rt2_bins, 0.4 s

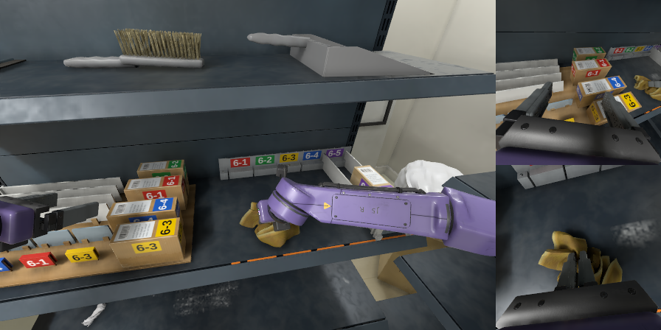R 569 -61 933, 57 11 -82, 18 -98 -1, 9. L 464 356 1077, 83 -22 -52, -26 -97 0, 94. Base. Head 0 34. Camera 139 1 1399, 82 0 -57, 0 -100 0

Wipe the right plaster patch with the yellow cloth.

0 157 75 128 128 128 128 241 128 128 128 128 128 128 0 128 128 128 128 128
